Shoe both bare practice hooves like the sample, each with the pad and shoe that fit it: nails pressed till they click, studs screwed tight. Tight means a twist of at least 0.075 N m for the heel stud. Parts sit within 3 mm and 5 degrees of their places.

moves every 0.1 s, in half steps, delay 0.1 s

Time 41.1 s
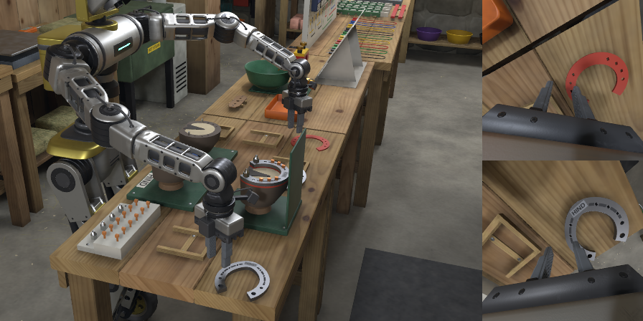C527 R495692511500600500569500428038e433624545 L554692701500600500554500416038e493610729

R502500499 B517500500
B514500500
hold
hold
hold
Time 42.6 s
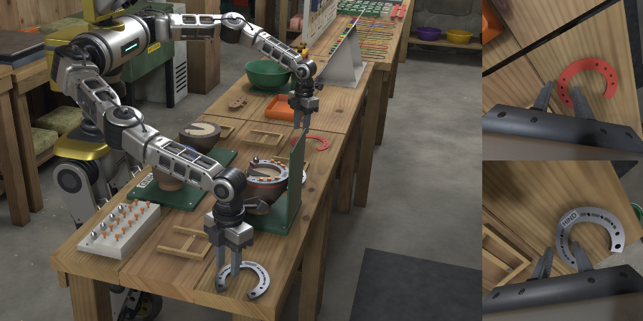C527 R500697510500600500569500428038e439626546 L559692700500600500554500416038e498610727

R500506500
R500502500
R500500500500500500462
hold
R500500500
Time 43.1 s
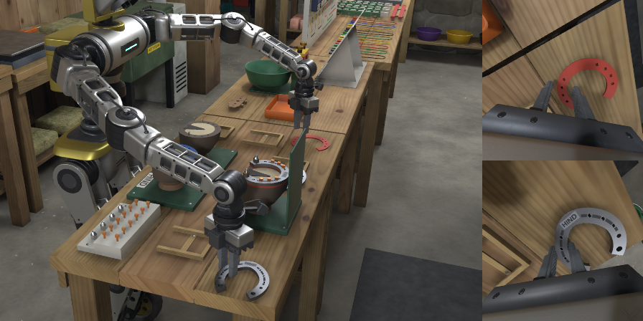C527 R500698510500600500570500428023e440627547 L559692700500600500554500416038e498610727

hold
R500498500
R500488500
R500472500
R499448507499504498500
R494430522499510498500
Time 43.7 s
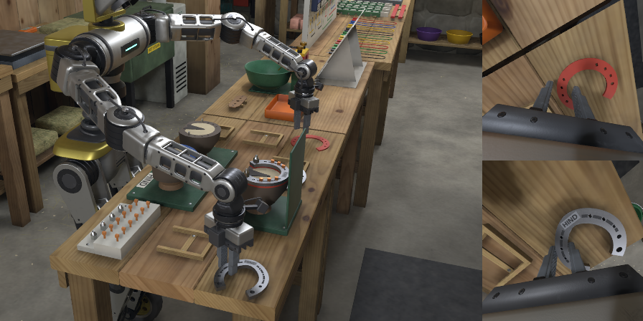C527 R500694510499600500569501428023e437625544 L559692700500600500554500416038e498610727

R488426542499518498500
R483428562500526500500
R477438575500532500500
R476446582500536500500
R473454585500538500500
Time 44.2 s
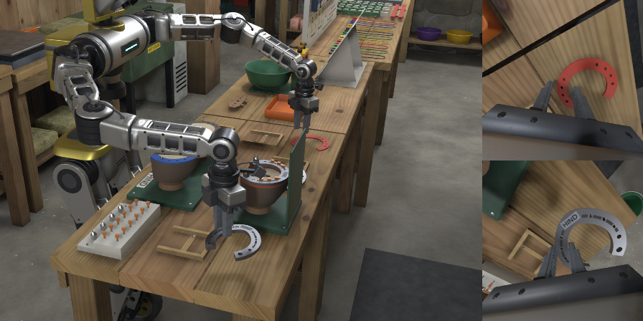C527 R495676525500600499551500414023e423618535 L559692700500600500554500416038e498610727

R474458587502538499500
R475464589502538499500
R475466589500538500500
R474468592500540500500
R474472592500540500500
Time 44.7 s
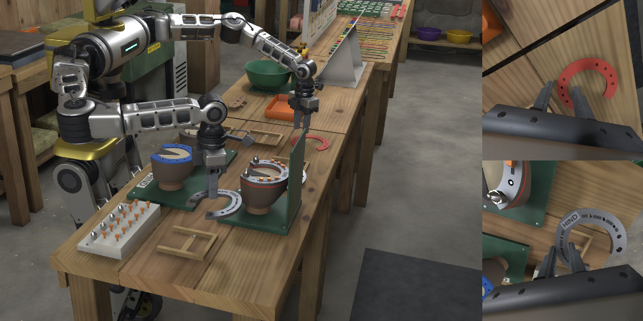C527 R488667547500600500520500402023e418617533 L559692700500600500554500416038e498610727

R474476592500540500500
R475478593500540500500
R475480593500540500500
R475482593500540500500
R473484594500540500500
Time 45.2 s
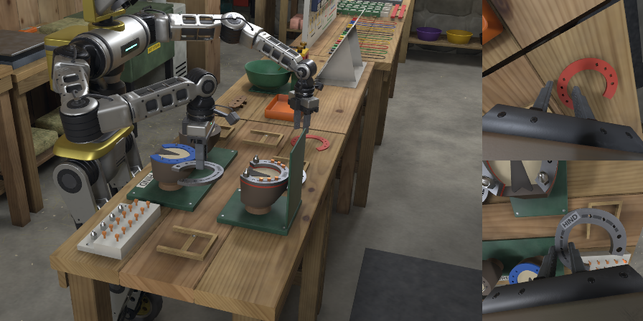C527 R480661575500600500478500403023e423617535 L559692700500600500554500416038e498610727

R473488594500540500500e542496517
R473492594500540500500
R474494592500540500500
R475500580500536500500
R479506568500530500500
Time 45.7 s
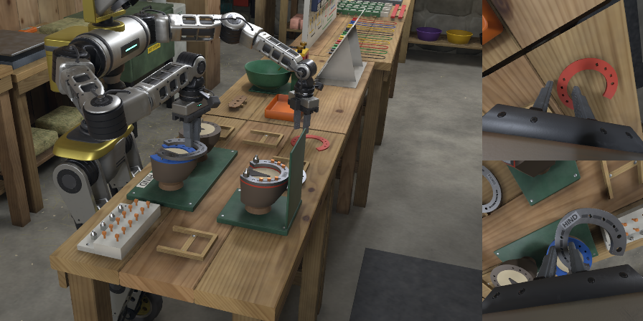C527 R473658598500600500446500416023e433617540 L559692700500600500554500416038e498610727

R485512552500522500500
R490514537500516500500
R492516523501510502500
R496516510498506501500
R499512503498502501500
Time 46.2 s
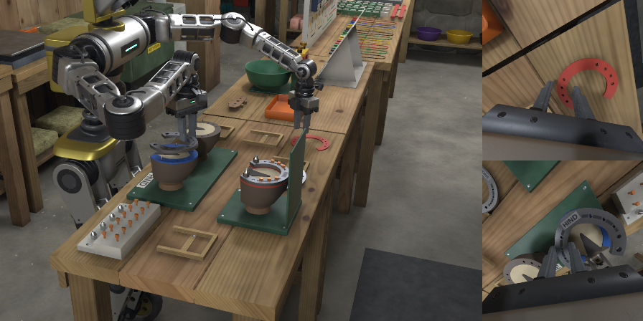C527 R469663611500600500430501429023e441620546 L559692700500600500554500416038e498610727

R501508502
R500502500
hold
hold
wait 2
R501502497498498501500
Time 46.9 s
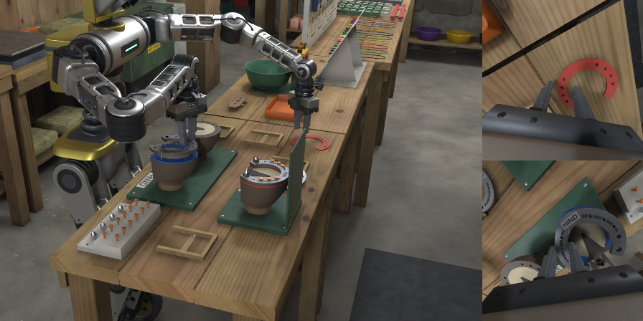C527 R469664611500600500430500429023e441621546 L559692700500600500554500416038e498610727

R500508496498496501500
R498512496
R499514498
R500512500
R500508500
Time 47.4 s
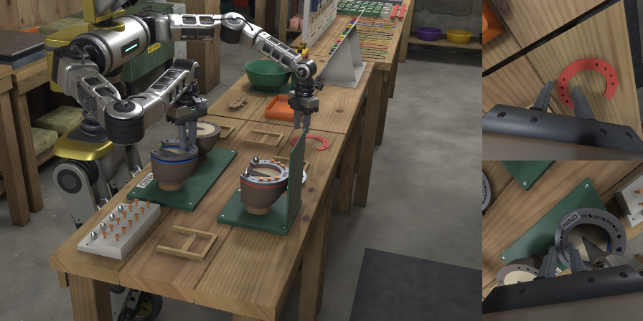C527 R469668611500600500431500428023e440622546 L559692700500600500554500416038e498610727

hold
hold
R500498500
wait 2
R500500500501500502511 L497506499
R500498500 L497514499
R500488500 L498520501500498500500
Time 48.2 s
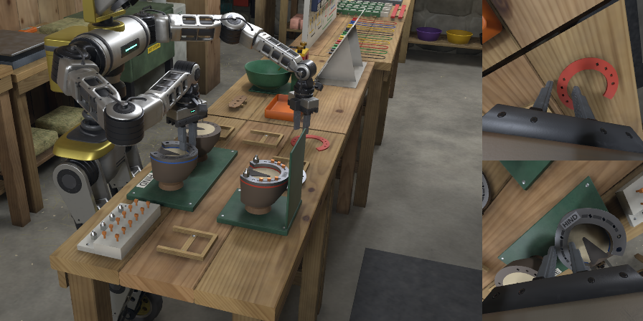C527 R469668611500600500431500428034e440623546 L559693700500600500554500416038e498611727

R499476498500500500483 L500520500
R499470487500496500500 L499516498
R498468470500492500500 L499514498
R491472443500486500500 L500510500
R481478419500480500500 L500506500
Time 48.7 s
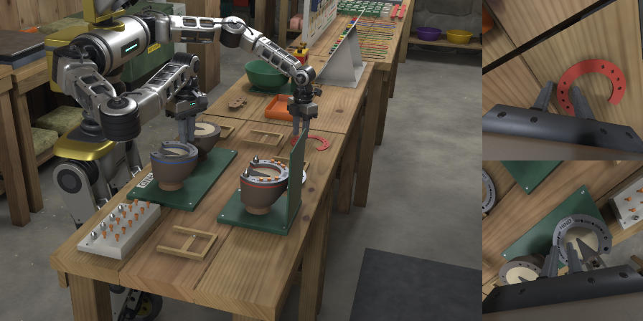C527 R468661604500600500436500424017e435619541 L558698700500600500555500416038e498614726

R469486411500476500500
R458496411498474501500 L499500498500500500481
R447506416498474501500
R439512422500476500500 L500498500
R434522430500478500500 L500486500
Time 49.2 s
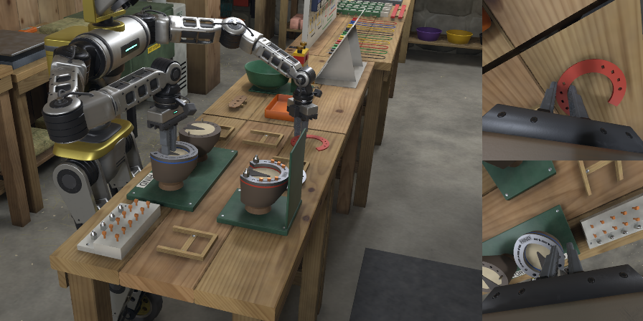C527 R458660582500600500453500412017e412616531 L558698700500600500555500416023e498614726

R433530439500480500500 L500470500500502500495
R438538452500484500500 L492450497500506500500
R450542465498488501500 L480434489500512500500
R466542477498492501500 L462428477500522500500
R479540487500496500500 L447430466500534500500
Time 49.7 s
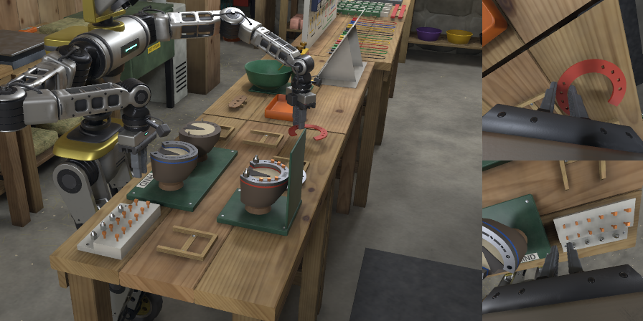C527 R442670569500600500467500405017e382610530 L555686698500600500548500412023e497607730

R490532496 L435438460500542500500
R497524499 L427448457501544502500
R500516500 L424456454499546503500
R500510500 L423462452499548503500e489464509
L423466452500548500500e492466501
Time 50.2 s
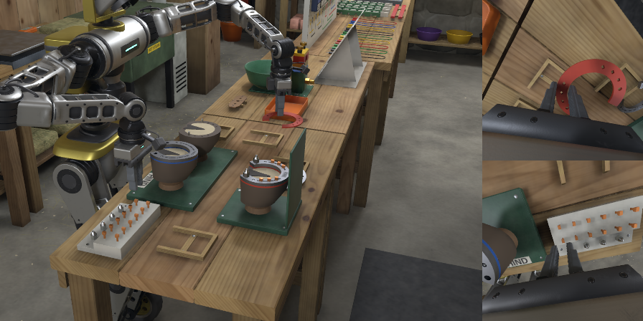C527 R439677567500600500468500405017e379609531 L536670686500600500509500400023e493594739

L423468452500548500500
L423472452501548502500
L421476451499550503500
L420480449499550503500
L420482449500550500500
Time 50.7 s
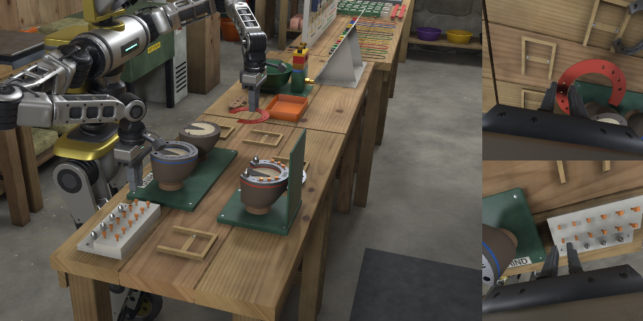C527 R440677567500600500468500405017e379609531 L512662671500600500458500409023e491586737

L421486451500550500500
L421490451500548500500
L429496456501544502500
L440502462499538503500
L453508472498530501500e505492470
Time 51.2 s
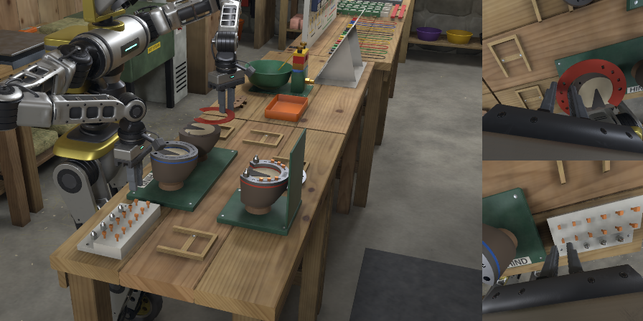C527 R439677567500600500468500405017e379609531 L493660660500600501425501434023e493584729

L465512480500522500500e505496470
L479514487500512500500
L491518493498506501500
L497516497
L500510500
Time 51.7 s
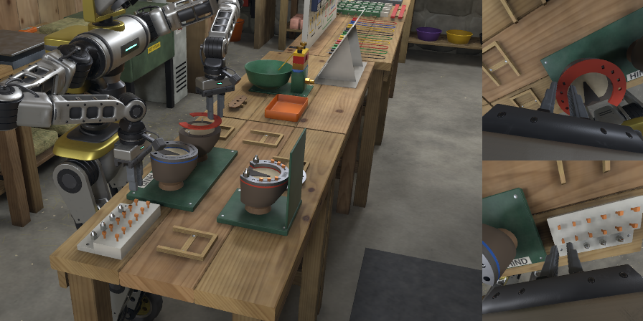C527 R440677568500600500468500405017e379609531 L486664655500600500416500446023e495585723

L500504500
hold
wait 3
L498504501
L496508502503498501500
L496512502
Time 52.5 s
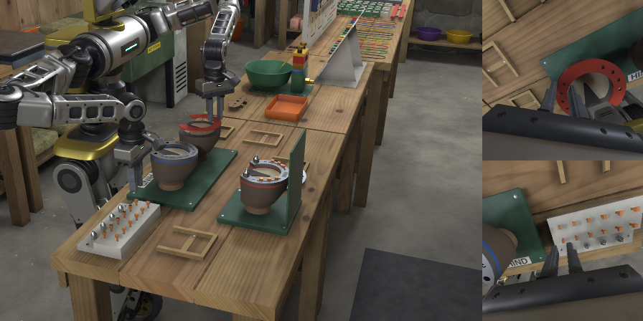C527 R440677567500600500468500405017e379609531 L486665656500600500416500445023e495585722

L500514500
L500516500
L501514502
L501510502
L500506500
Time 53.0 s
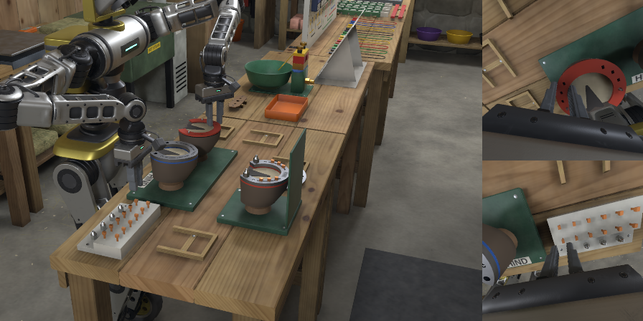C527 R440677567500600500468500405017e379609531 L486669656500600501417500445023e496587722

L500504500
hold
L500502500500500500500
hold
hold
L500502500500500500511
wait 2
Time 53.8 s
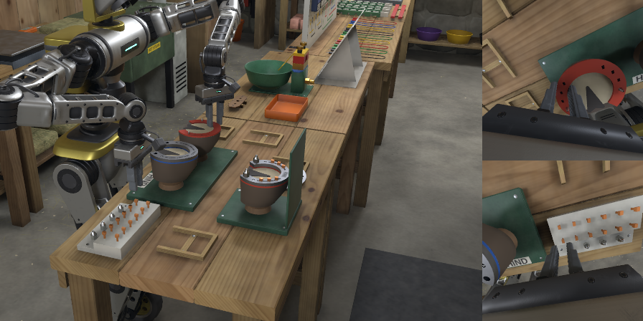C527 R440677567500600500468500405017e379609531 L486670656500600501417500445034e496587721

hold
L500494500
L500480500
L507470495500504500504
L518470486502512499500
L536476472504524498500
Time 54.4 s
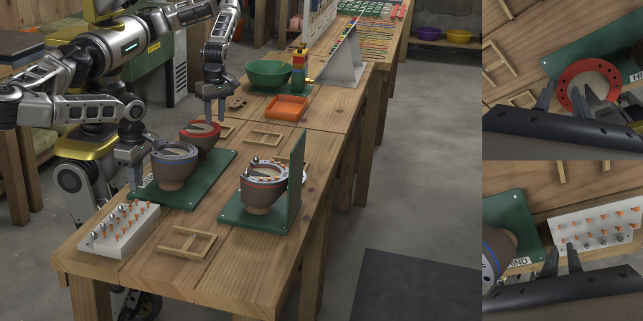C527 R439677568500600500468500405017e379609531 L487665655500600501415500447038e495585721

L557484456506538499500
L571496446507548501500
L573506443507552501500
L573516443506552499500
L572524445506550499500
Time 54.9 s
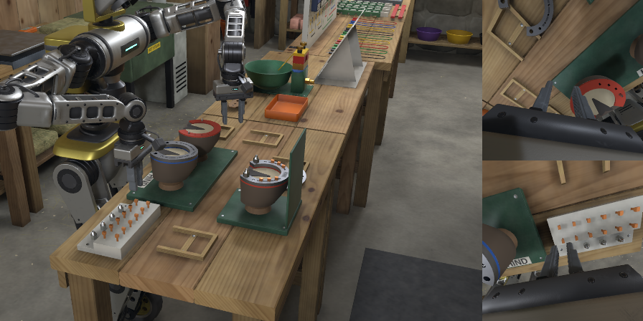C527 R440677567500600500468500405017e379609531 L504663642501600506401502485038e497591706

L571536446507548501500
L569548449507546501500
L559558455505540502500
L546564465504532500500
L532562478502522499500
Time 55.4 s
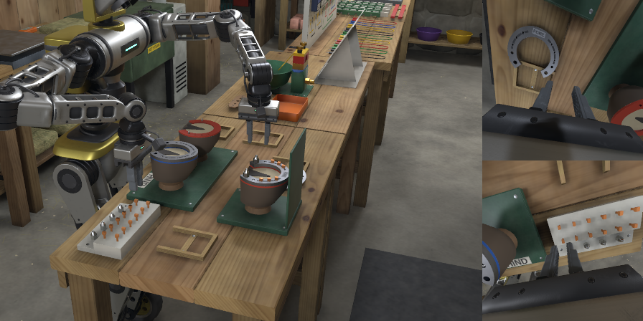C527 R440677567500600500468500405017e379609531 L522675628502599512404498526038e495605685

L521556487502514499500
L510546493
L503534497499502498500
L502524499
L500516500
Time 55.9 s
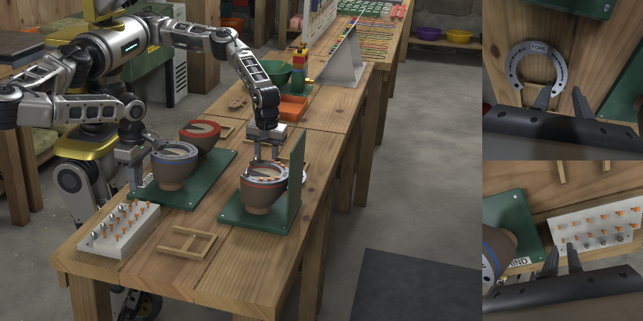C527 R440677567500600500468500405017e379609531 L526687625503599513406498535038e493612680

L500508500
hold
hold
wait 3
L502506499
L504512498
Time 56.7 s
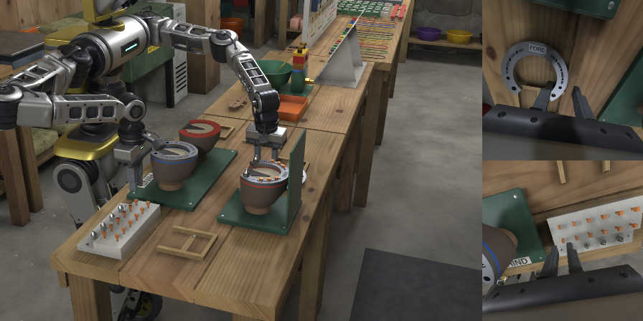C527 R440677567500600500468500405017e379609531 L526690625503599513406499535038e493614680

L503518501
L501520502
L501520502
L501516502
L501512502
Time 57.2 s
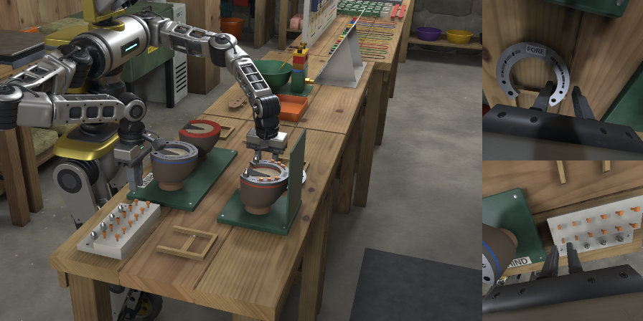C527 R440677567500600500468500405017e379609531 L526694626503599513406499535038e492617679

L501506502
L500502500
hold
hold
L500500500500500500462
hold
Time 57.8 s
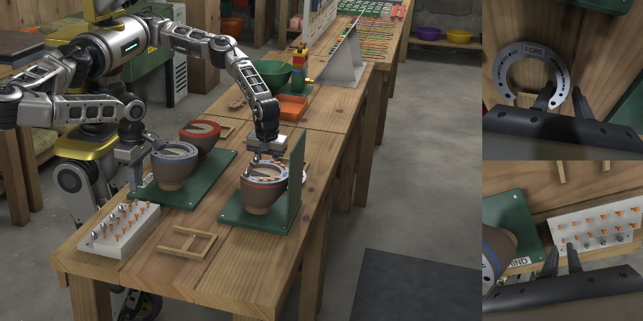C527 R440677567500600500468500405017e379609531 L526696626503599513406499535038e492618679

hold
hold
L500492500
L500480500
L496456502499498498500
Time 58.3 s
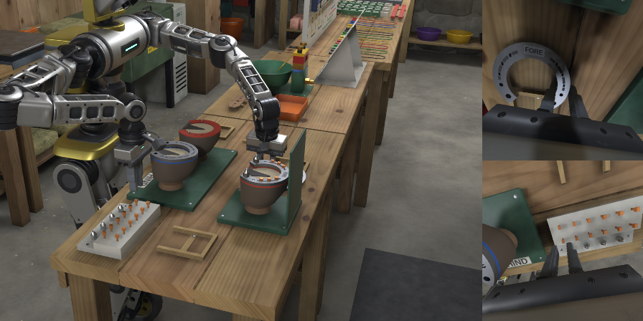C527 R440677567500600500468500405017e379609531 L526695626503599513406498535024e492617679

L490432502498492496500
Re501500502 L476418504497478497500e515434531
L457416505494464496500
L440424508494452496500
R500500500 L430436510494444496500
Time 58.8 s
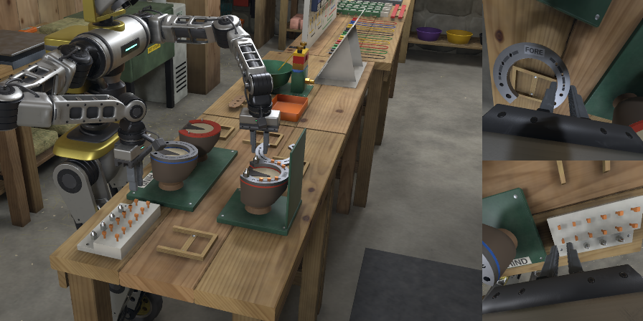C527 R440677567500600500468500405017e379609531 L517674627503599511400502509024e496600688

L425448512494440496500
L420456512493436494500
L419462513494434496500
L417468514492434497500
L417474514493432499500e490456517
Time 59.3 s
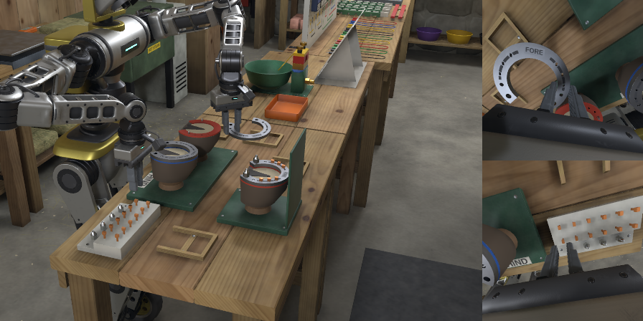C527 R440677567500600500468500405017e379609531 L495663631502600506413504450024e496588697

L416480512493432499500
L422486511495436498500
L429492511496442500500
L443500509498452501500
L457506507498464501500
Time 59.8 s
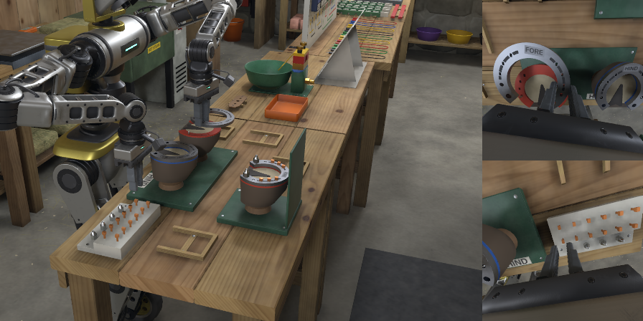C527 R440677567500600500468500405017e379609531 L475660634500600501455501411024e493579699

L469512504500476500500
L482514503500486500500
L492514501499492498500
L498510501501498497500
L500504500
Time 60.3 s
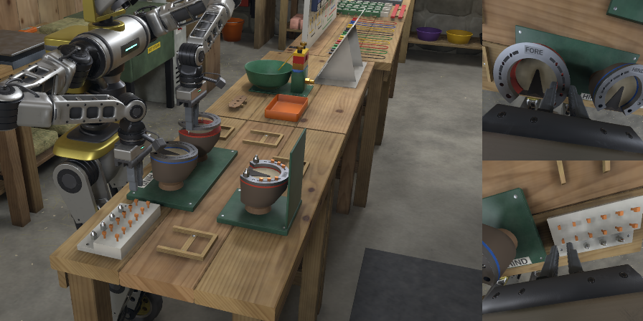C527 R440677567500600500468500405017e379609531 L470664635500600499467499406024e492579698

L500500500
L500498500502500499500
L500498500
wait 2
L501502502
L501508502
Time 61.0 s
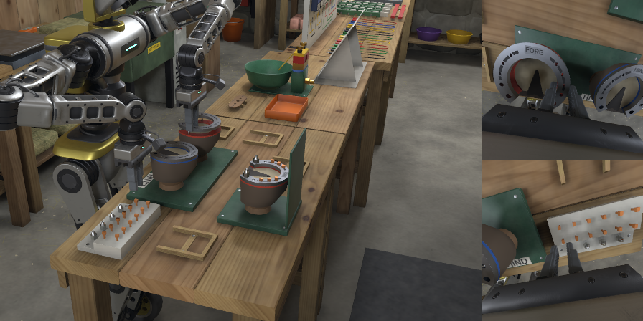C527 R440677567500600500468500405017e379609531 L470665635500600500467500406024e492579697

L501512502
L501512502
L500510500
L498506501
L500502500
